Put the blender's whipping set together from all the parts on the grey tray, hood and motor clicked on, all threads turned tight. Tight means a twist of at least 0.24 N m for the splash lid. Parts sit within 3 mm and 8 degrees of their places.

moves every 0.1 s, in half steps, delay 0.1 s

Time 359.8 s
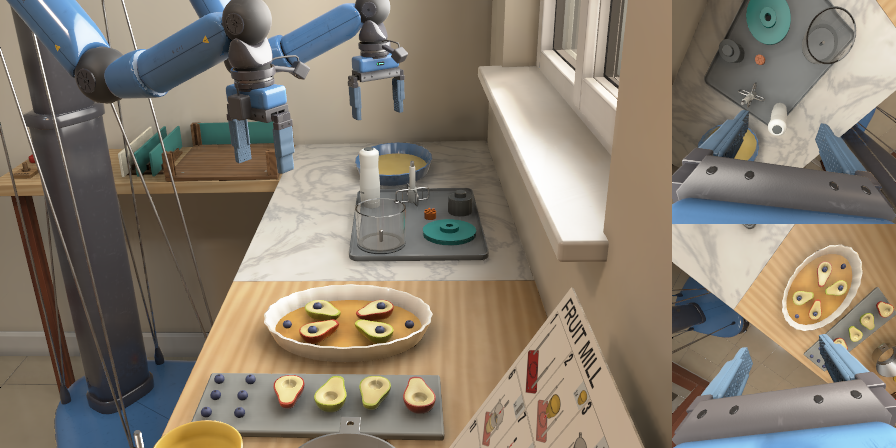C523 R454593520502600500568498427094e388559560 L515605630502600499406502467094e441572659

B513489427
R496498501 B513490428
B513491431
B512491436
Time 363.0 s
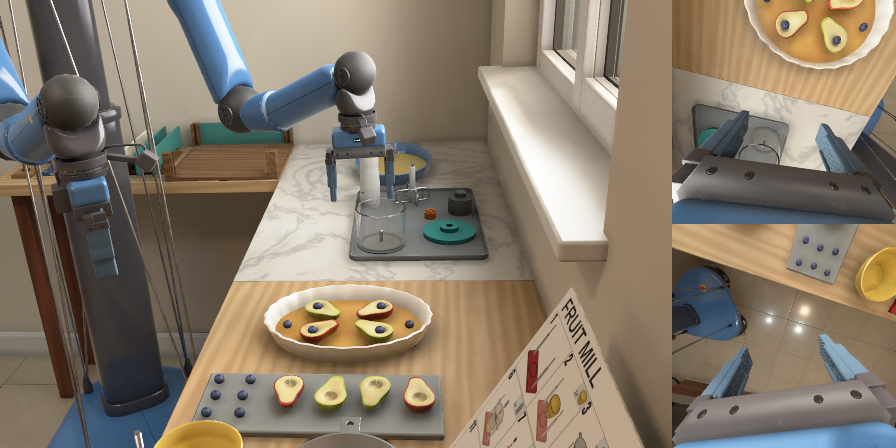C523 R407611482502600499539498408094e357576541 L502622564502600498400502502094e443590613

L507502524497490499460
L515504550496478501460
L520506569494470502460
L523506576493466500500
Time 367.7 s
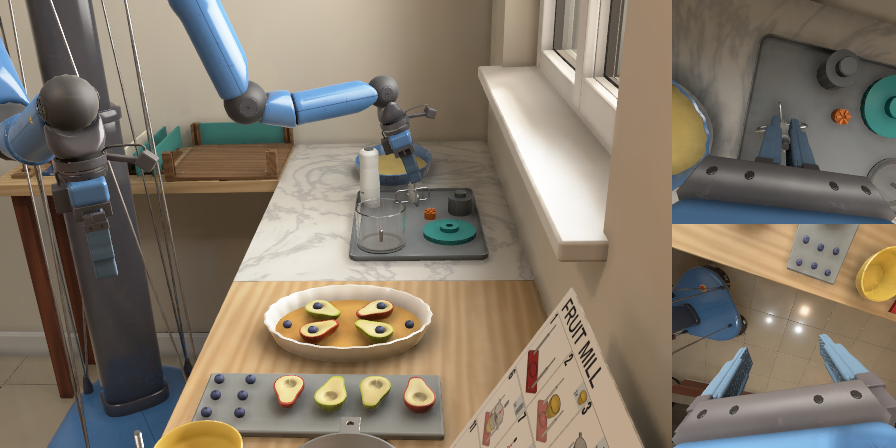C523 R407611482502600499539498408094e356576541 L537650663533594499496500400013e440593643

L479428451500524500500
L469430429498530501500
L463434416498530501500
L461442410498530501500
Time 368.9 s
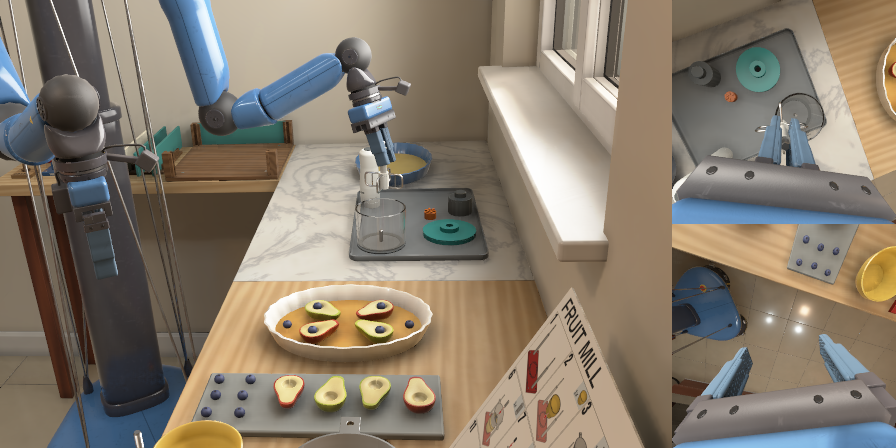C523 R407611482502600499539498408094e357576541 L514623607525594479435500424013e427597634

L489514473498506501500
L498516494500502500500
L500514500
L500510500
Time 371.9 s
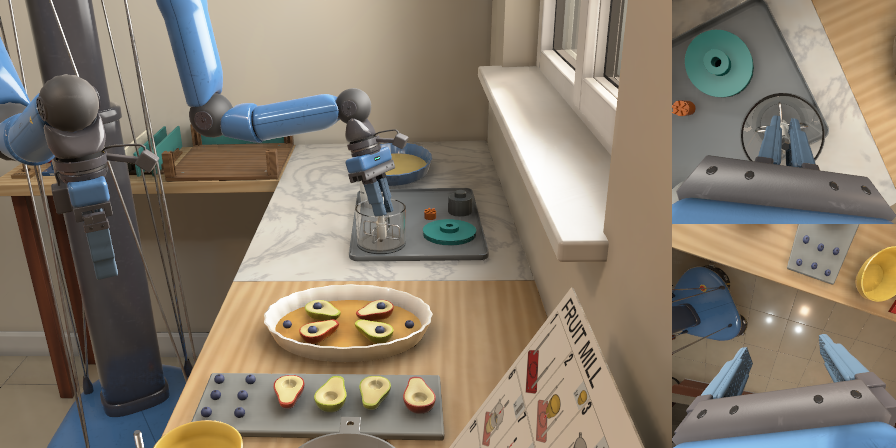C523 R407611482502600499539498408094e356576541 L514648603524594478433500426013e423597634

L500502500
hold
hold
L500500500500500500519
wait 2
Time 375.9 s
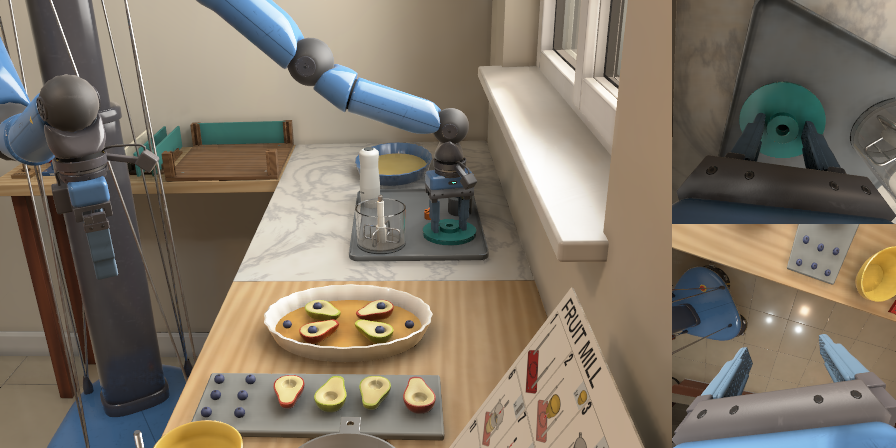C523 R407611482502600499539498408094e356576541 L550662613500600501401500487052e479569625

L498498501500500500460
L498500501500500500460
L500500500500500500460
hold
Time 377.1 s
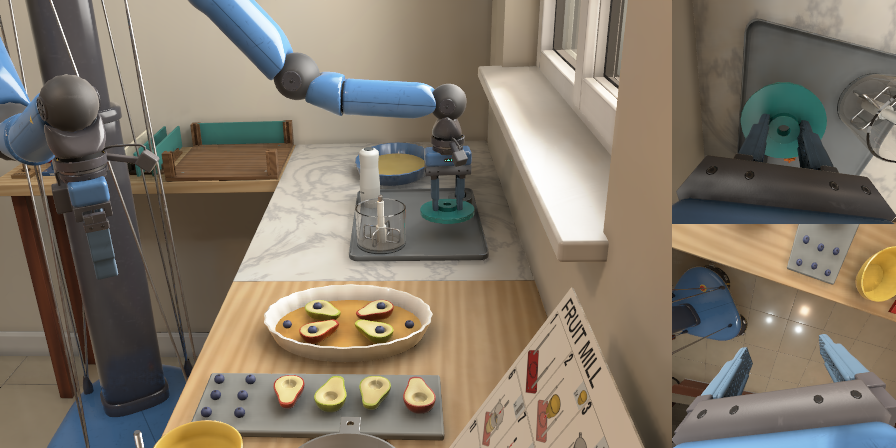C523 R407611482502600499539498408094e357576541 L547644612501600500401501514041e469578626

L461442492501534502500
L453448491499534503500
L444456489499536503500
L439464488500536500500
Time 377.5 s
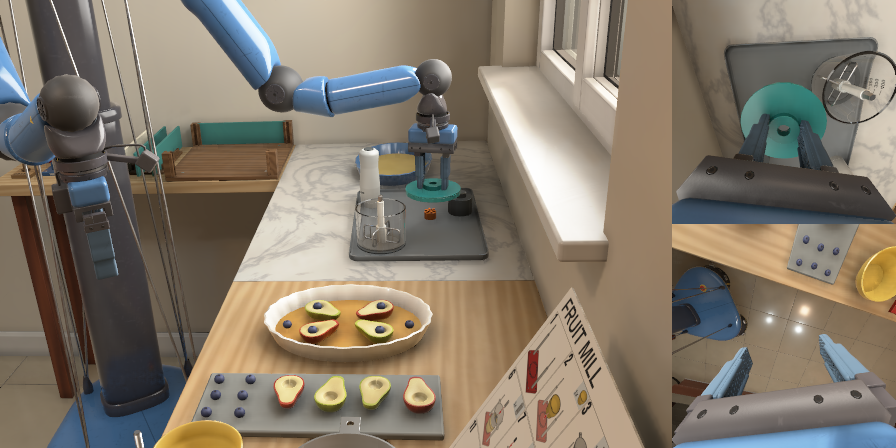C523 R407611482502600499539498408094e357576541 L538634610500600500407500536041e460584627

L434472489500536500500
L432476488501534502500
L432482488501534502500
L432488488501534502500
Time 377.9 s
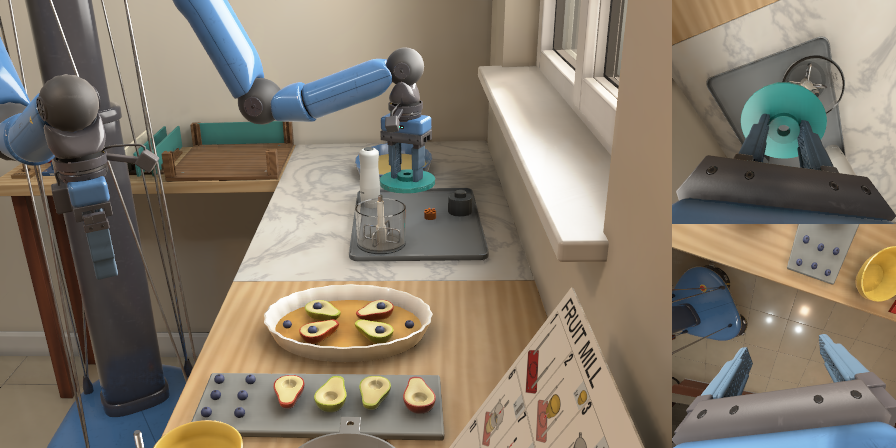C523 R407611482502600499539498408094e357576541 L523628607501600501420500560041e448590627

L434500489498534501500
L443512490498530501500
L464526493501524502500
L483534497500518500500
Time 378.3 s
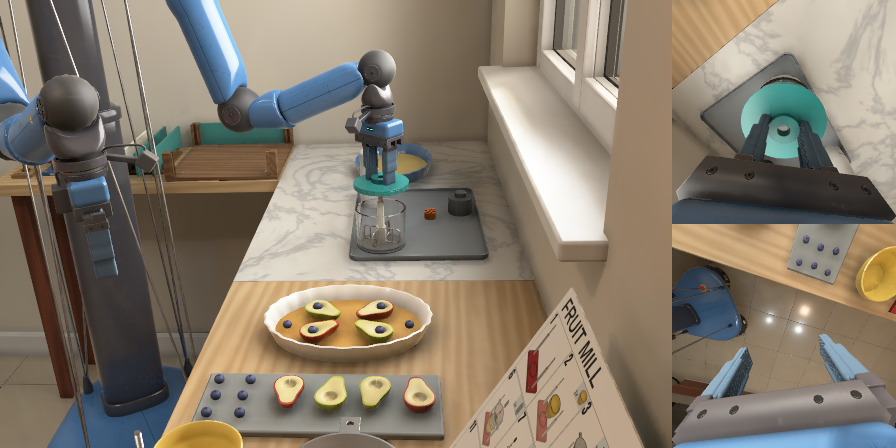C523 R407611482502600499539498408094e357576541 L512631605500600501435500576041e438594628

L494532499
L500524500500502500500
L500516500
L500512500
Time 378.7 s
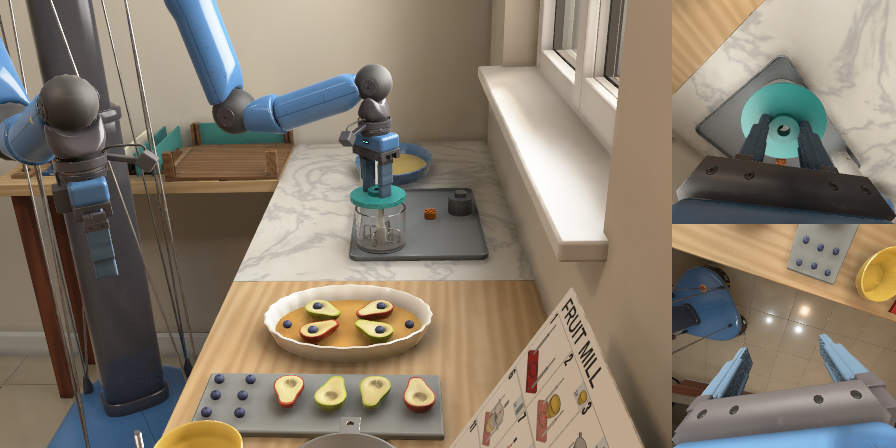C523 R407611482502600499539498408094e357576541 L511636604501600500439500579041e437594629

L499514503
L502516503
L502518503
hold
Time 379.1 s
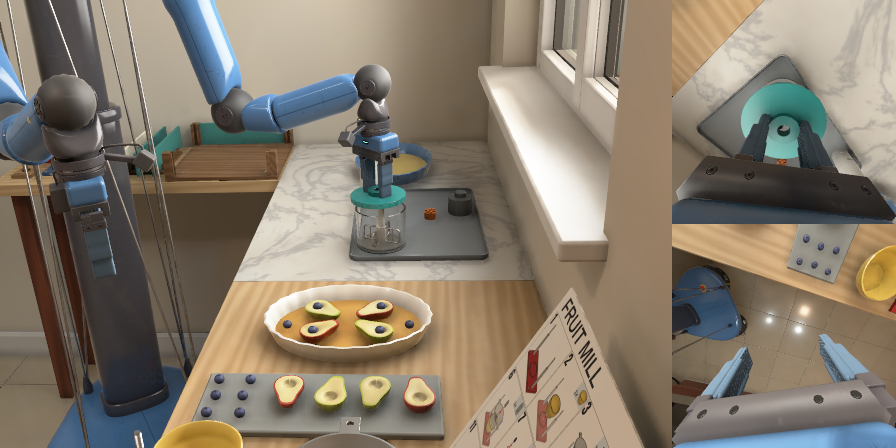C523 R406611482503600499539498408094e356576541 L511636605501600500439501579041e437594629

hold
L506526506502500503500
L511532505
L509534506
L508534504502498503500
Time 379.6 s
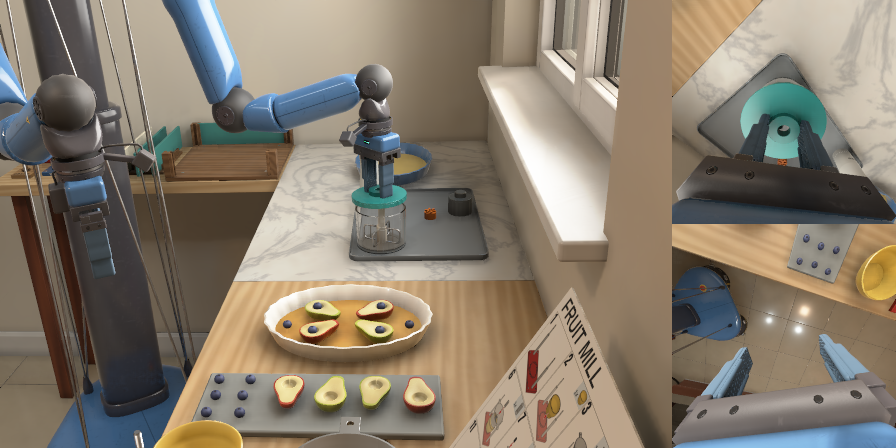C523 R406610482503600499539498408094e356576541 L512636605501600500439501579041e438594629

L508534504
hold
hold
hold
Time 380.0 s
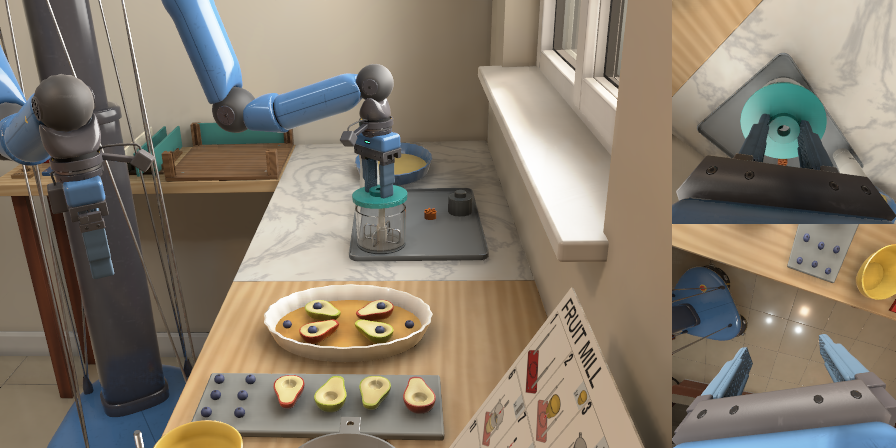C523 R406611483503600499539498408094e356576541 L512636605501600500439501579041e438594629

hold
hold
hold
L509536506504500507500
L513538505
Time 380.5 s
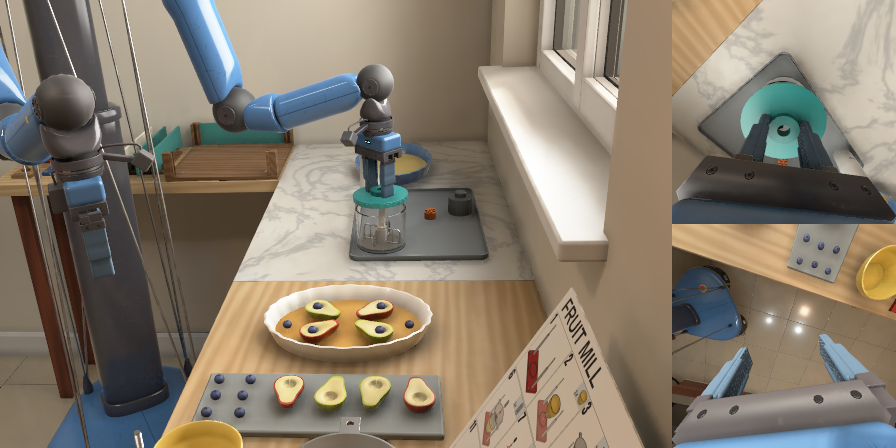C523 R406610483503600499539498408094e356576541 L513636605500600500439500579041e439594628

L512548507
L511560505
L511566505
L513510498499500503500
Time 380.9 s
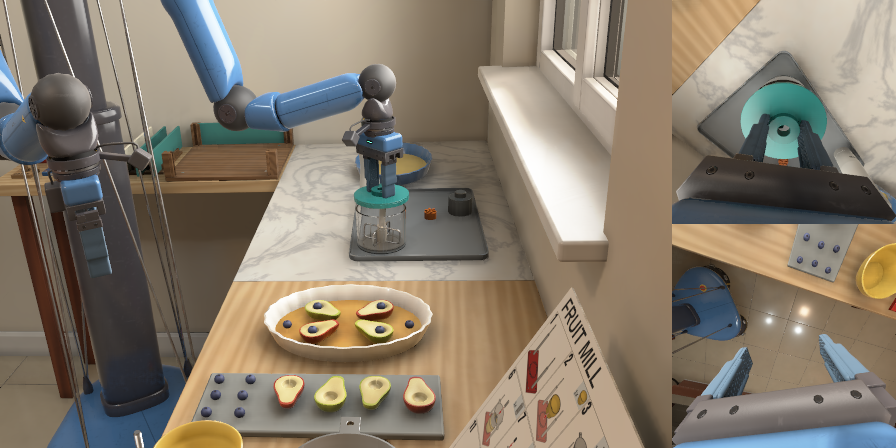C523 R405610483503600499539498408094e356576541 L513636605501600500439501580041e440593628

hold
L518512498501500502500
L501512502
hold
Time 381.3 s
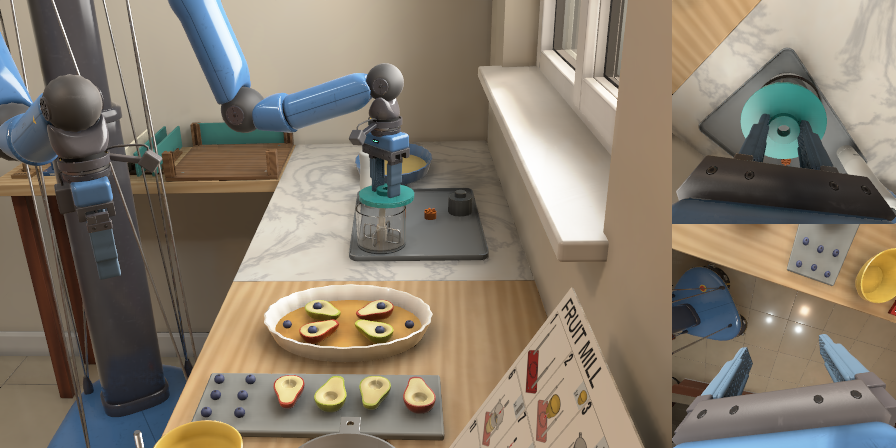C523 R408611482502600499539498408094e357576541 L516636605499600500440499580041e441593628

hold
hold
hold
L499504498
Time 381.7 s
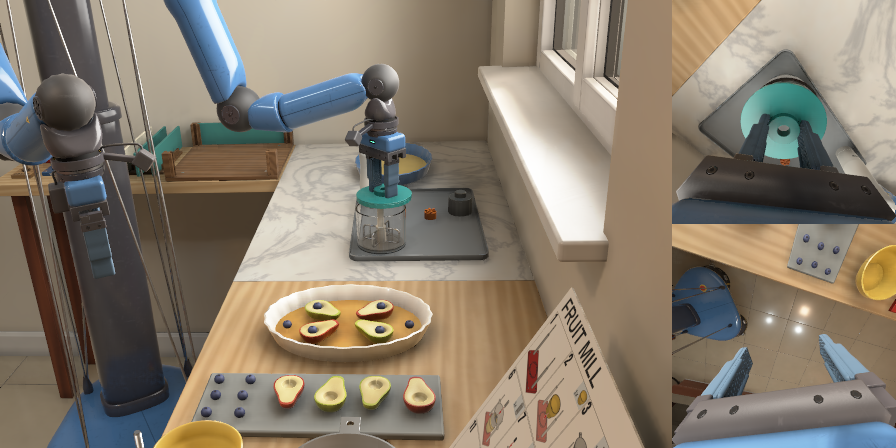C523 R407610482502600499539498408094e356576541 L514636605500600500440500580041e440593628

L492498498501500497500
L487500499
L486502497
L489502498
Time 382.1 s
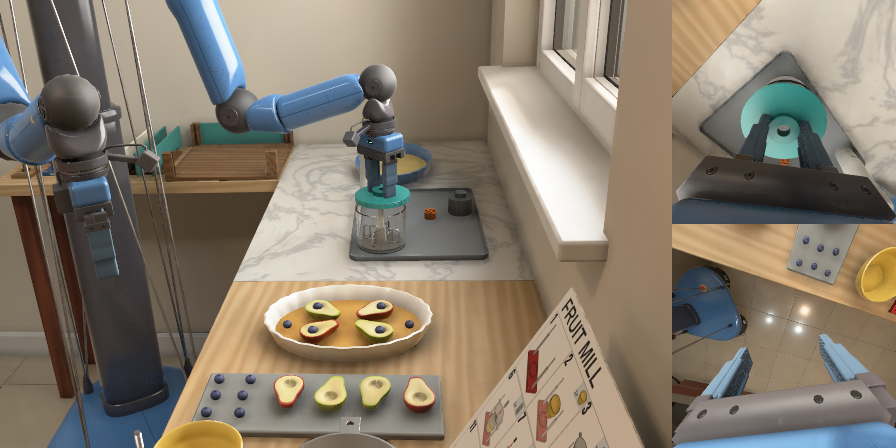C523 R407611482502600499539498408094e357576541 L513636604501600500440500580041e438594629

hold
L500500500
hold
hold
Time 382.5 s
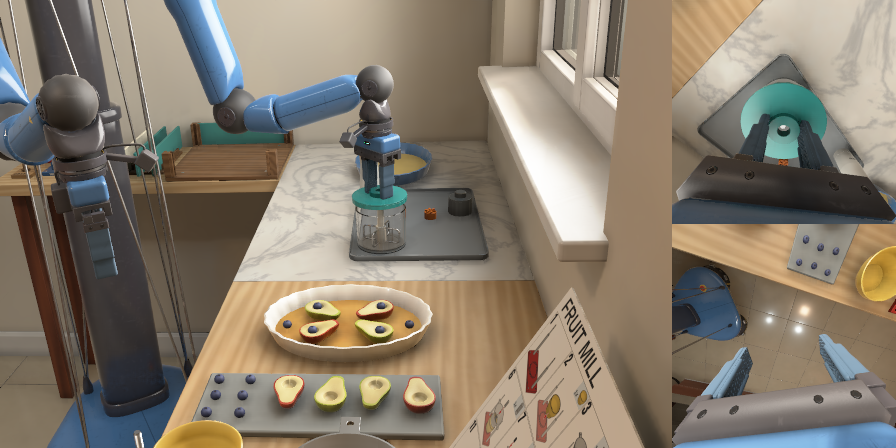C523 R407611482502600499539498408094e356576541 L512637604501600500440500580041e437594629

hold
hold
hold
hold
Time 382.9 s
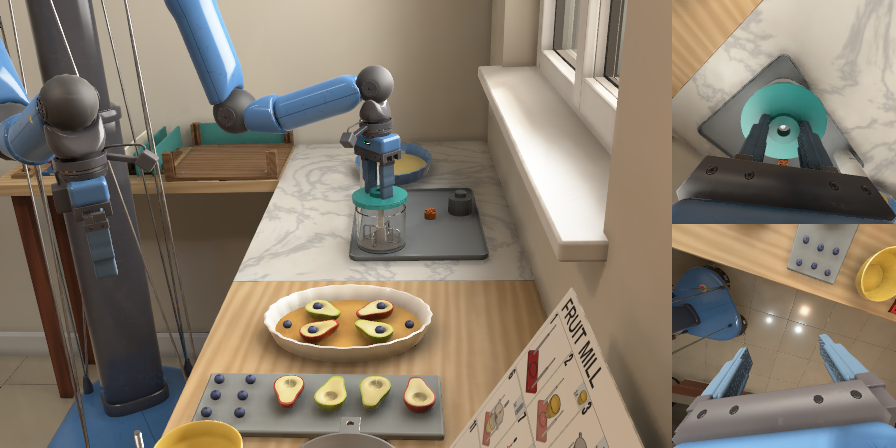C523 R407611482502600499539498408094e357576541 L512636604501600500440500580041e437594629

L502502499
L502504499
L500512500
L500520500
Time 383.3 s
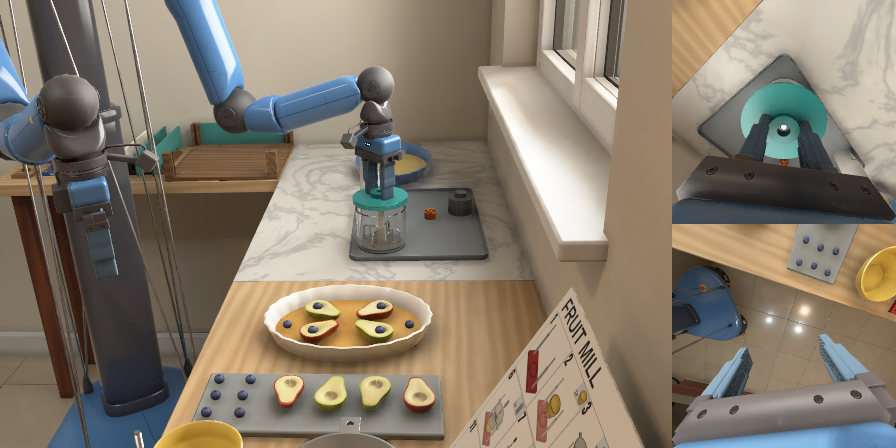C523 R407611482502600499539498408094e357576541 L512638604501600500440500580041e437594629

L500516500
L500510500
L498510501
L498510501
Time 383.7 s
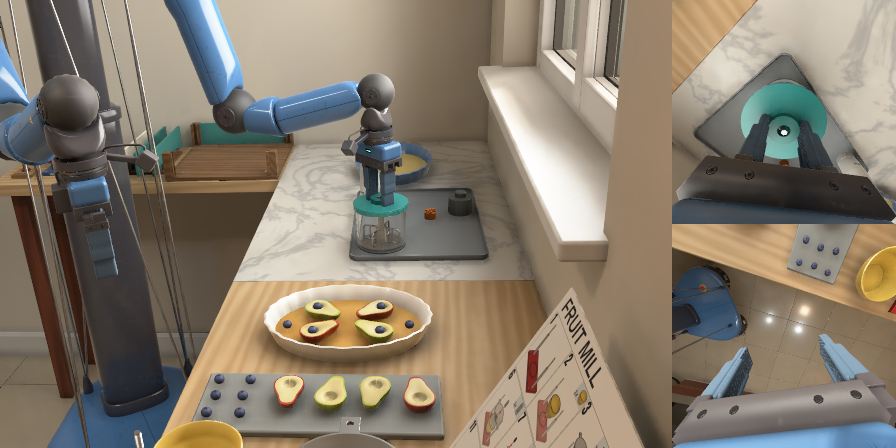C523 R407611482502600499539498408094e356576541 L512641604501600500440500580041e437594629

L501508502
hold
L500502500
hold
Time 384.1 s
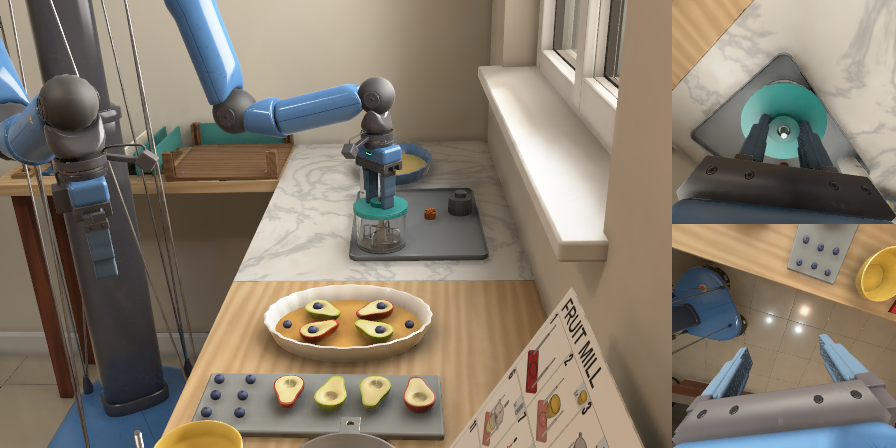C523 R407611482502600499539498408094e356576541 L512642604500600500440500580041e437594629

hold
L500506500501508497500
L500512500501516497500
L500516500501526497500
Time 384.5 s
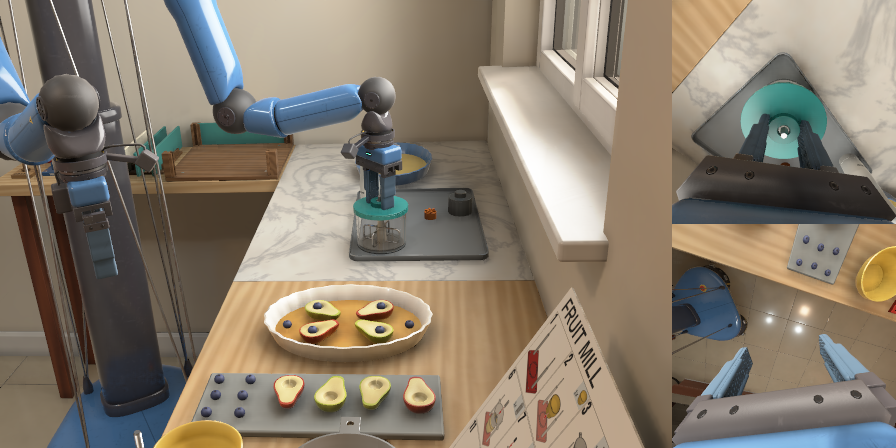C523 R407610483502600499539498408094e357576541 L512642604501600500446500584041e437594629

L500520500502538499500
L500522500502556499500
L500522500500574500500
L500522500500590500500
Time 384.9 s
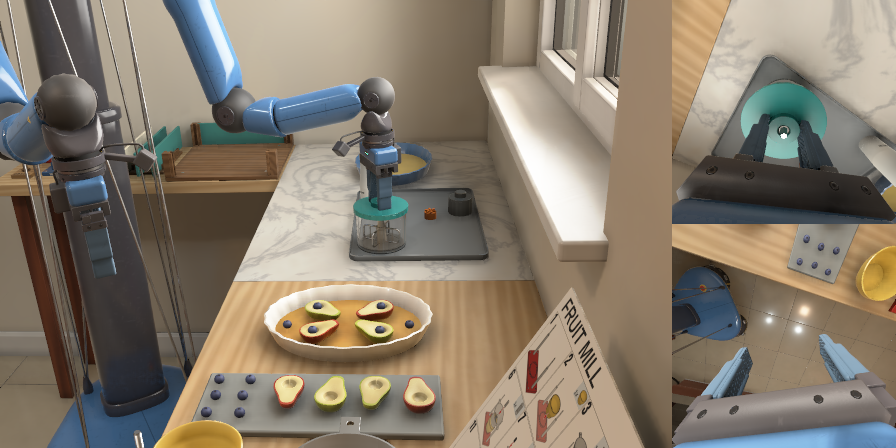C523 R406610483503600499539498408094e356576541 L512642604501600500482500598041e437594629

L499522498502604499500
L499522498500610500500
L499522498500610500500
L499522498502610499500
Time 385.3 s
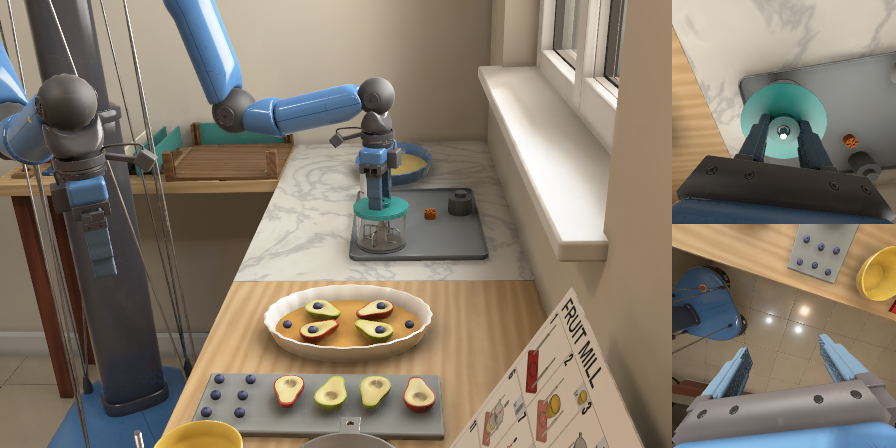C523 R407610483502600499539498408094e356576541 L512643604501600500558500582041e437594629

L499522498502610499500
L498522497502610499500
L498522497502610499500
L498522497502612499500
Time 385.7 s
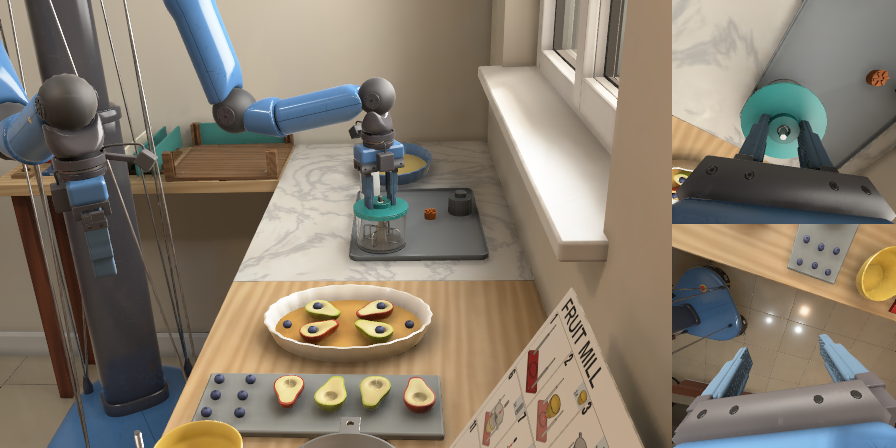C523 R407610483502600499539498408094e357576541 L513643605500600499599500513041e437594629

L498522497502610499500
L498522497500600500500
L495522496500588500500
L495522496500572500500
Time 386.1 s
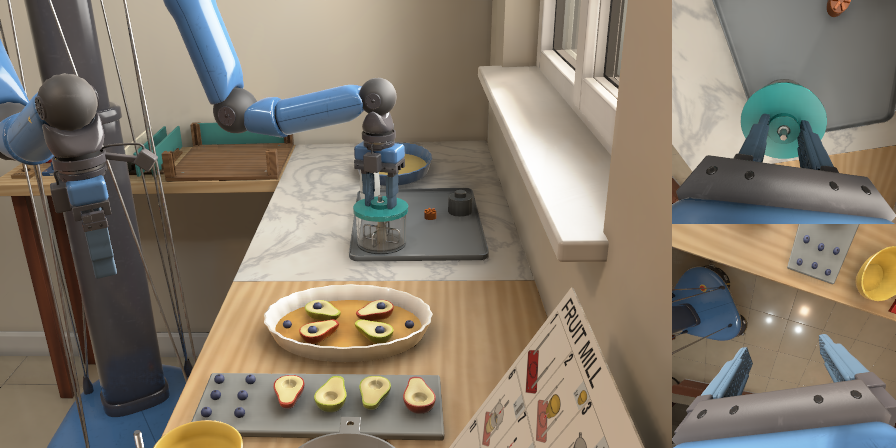C523 R407610483502600499539498408094e357576541 L513643604500600500582500442041e438594629

L495522496501558502500
L495522496500546500500
L494522499500536500500
L494522499501526502500
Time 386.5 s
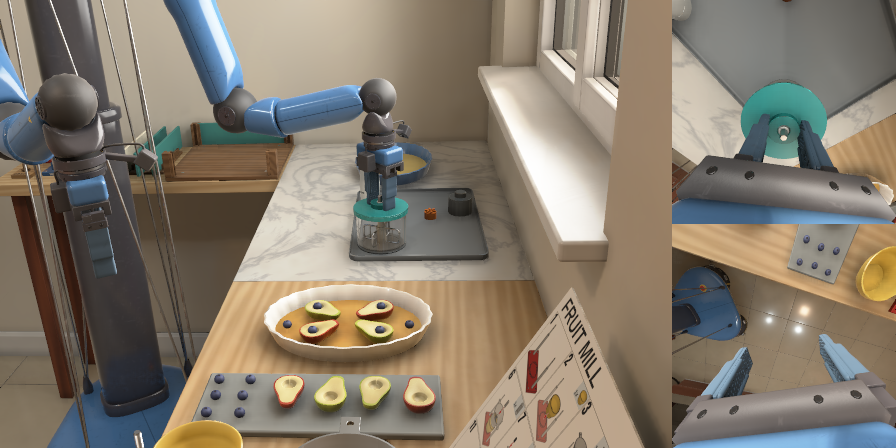C523 R407610483502600499539498408094e356576541 L513643604500600500558500419041e438594629

L494522499501520502500
hold
hold
L496510501
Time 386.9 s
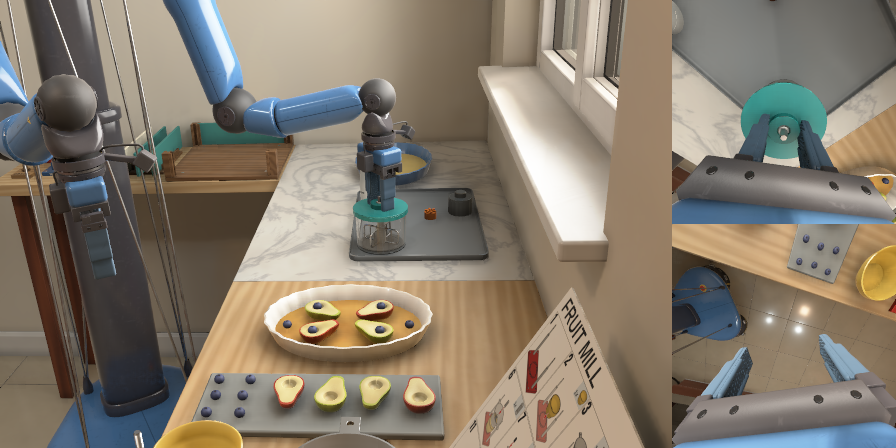C523 R407611482502600499539498408094e356576541 L513643604501600500553500415041e437594629

L496502501501508502518
L497500502
hold
hold
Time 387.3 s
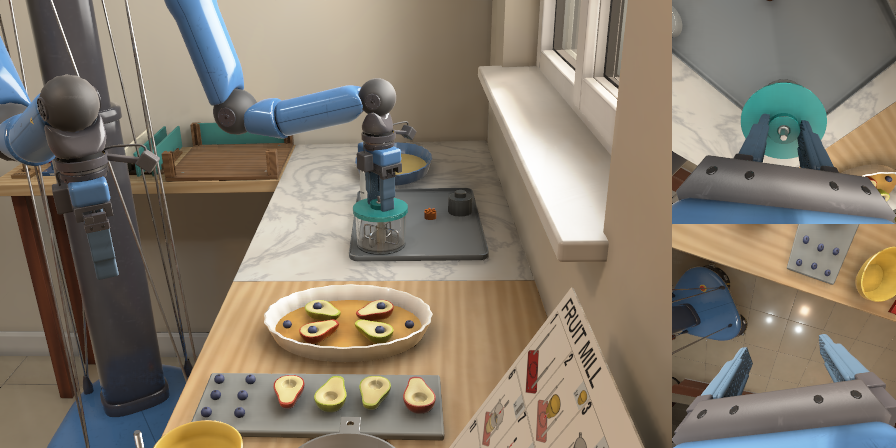C523 R407611482502600499539498408094e357576541 L513643604500600500551500414043e437594629

hold
L500500500500500500500
hold
hold
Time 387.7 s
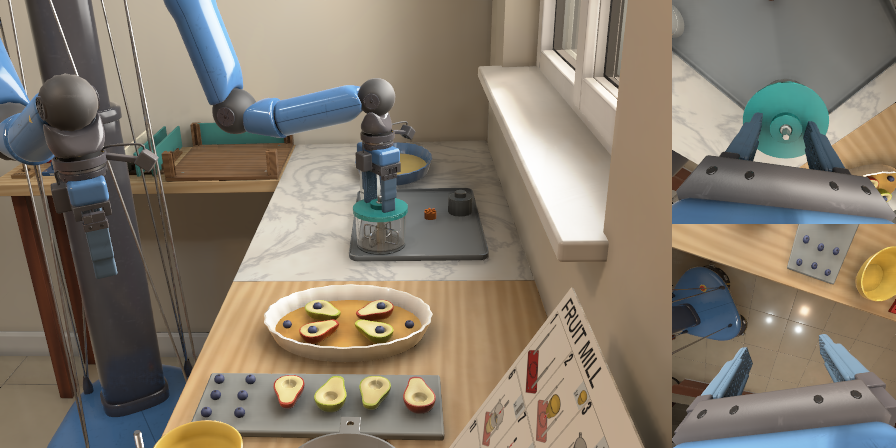C523 R407610482502600499539498408094e356576541 L512643604500600500551500414059e437594629

hold
hold
L502474503502502496500
L509448510503506493500
L526452531505510489500
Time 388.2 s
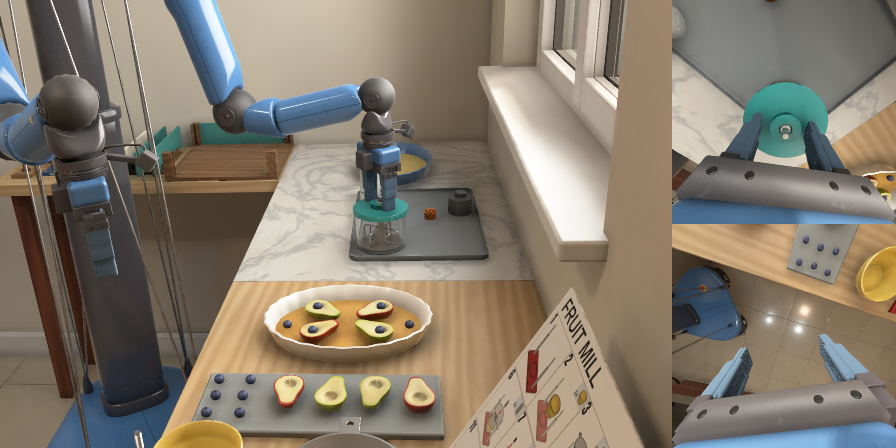C523 R407611482502600499539498408094e357576541 L513639605502600501549500413059e437594629

L545470552509512484500
L561492570510514479500
L570510578509518477488
L569526581509518477500
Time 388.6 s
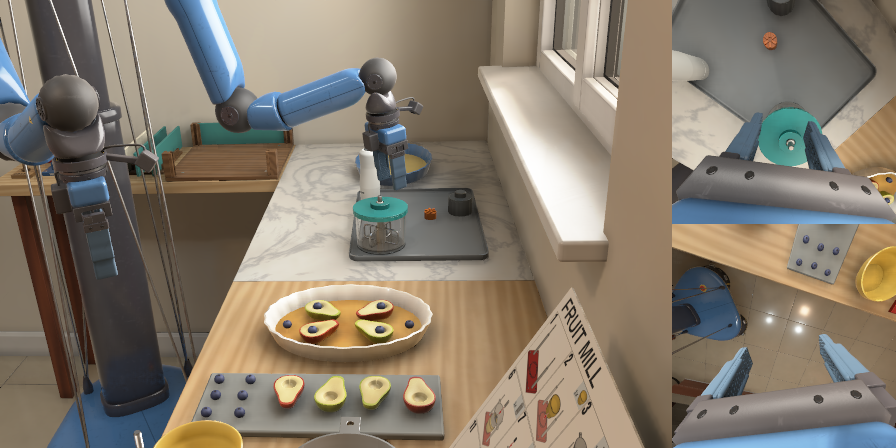C523 R407611482502600499539498408094e356576541 L523634617515599506540500408059e439594631

L568536580509518474500
L561550570508518476500
L550560556506516477500
L530560533504512481500
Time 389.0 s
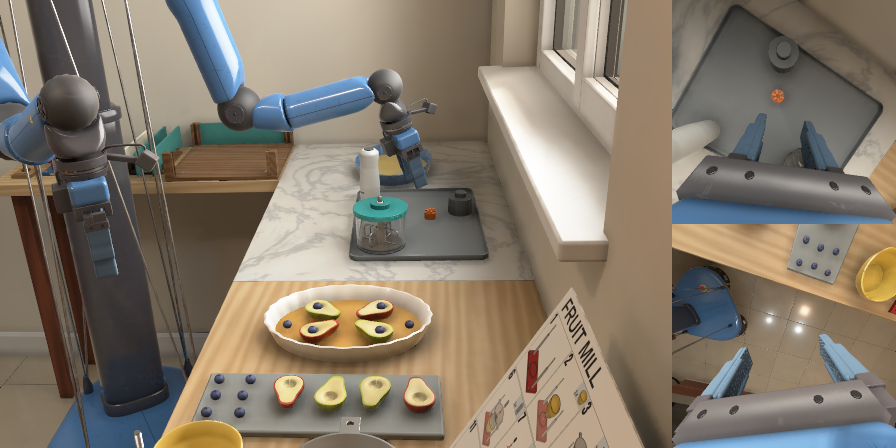C523 R407611482502600499539498408094e356576541 L537643634533594509527500404047e438594635

L513554513503508486500
L504536502502504492500
L503516501
hold
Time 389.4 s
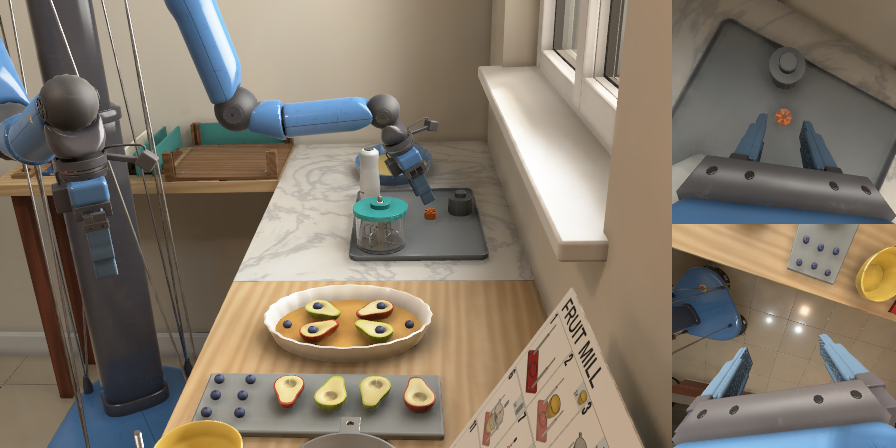C523 R407611482502600499539498408094e356576541 L540653637541591509522500403047e436595635

hold
hold
L508518502
L518534502
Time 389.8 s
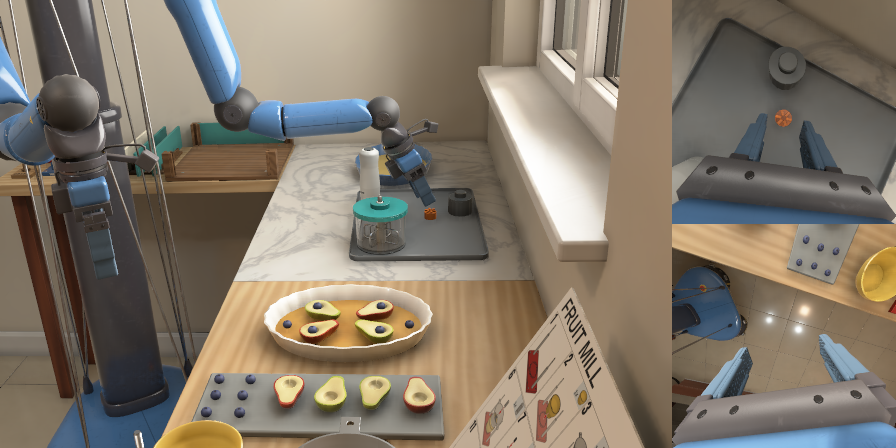C523 R407611482502600499539498408094e356576541 L541655637541591509522500403047e437594635

L521536503
L517532503500502500492
L511526502
L508516502
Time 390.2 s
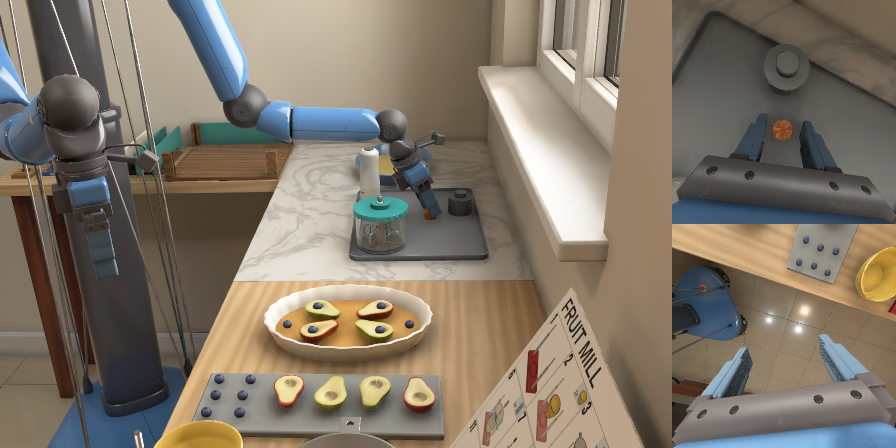C523 R407611482502600499539498408094e356576541 L545663638541591509522500402039e442593635

L503506501
hold
L497500499500500500461
L500500500
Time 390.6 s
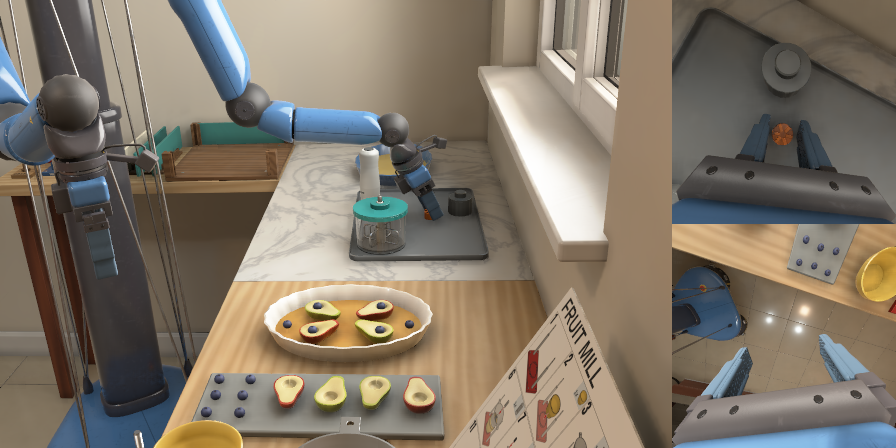C523 R407611482502600499539498408094e356576541 L545663638541591509522500402027e443593635

hold
hold
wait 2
L497468499500496500500
L494436494500492500500
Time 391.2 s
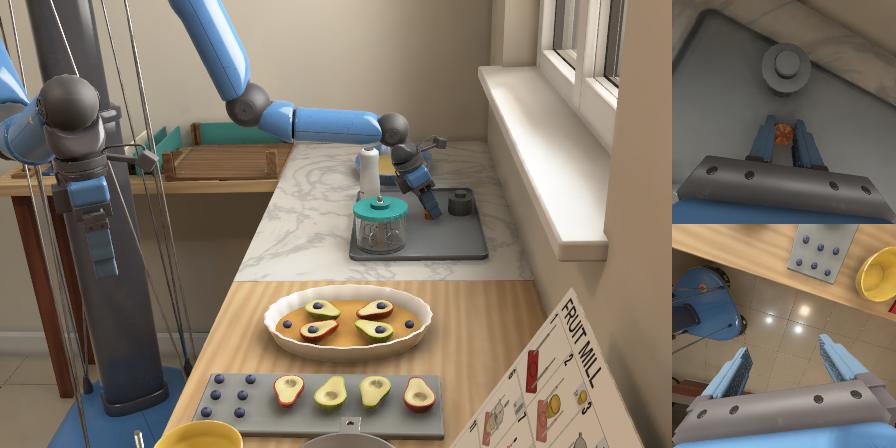C523 R407611482502600499539498408094e356576541 L545662638541591509522500402026e442593635

L482418483500490500500
L465414470500488500500
L451424456501486502500
L442438445501484502500
